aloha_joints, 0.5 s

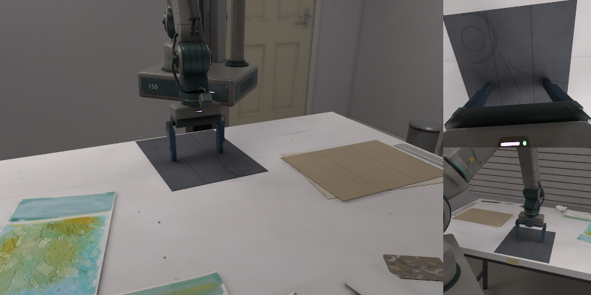R joints -21 45 9 104 -12 28 -8, 521 247 14, 5 5 -100, 71 -71 0, 110. Torso joints 585. Camera 1333 607 390, -87 -32 -38, -35 94 1
[-0.359, 0.794, 0.164, 1.812, -0.208, 0.489, -0.133, 1.00, 0.585]

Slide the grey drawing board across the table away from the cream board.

[-0.338, 0.648, 0.198, 1.801, -0.180, 0.668, -0.152, 1.00, 0.585]
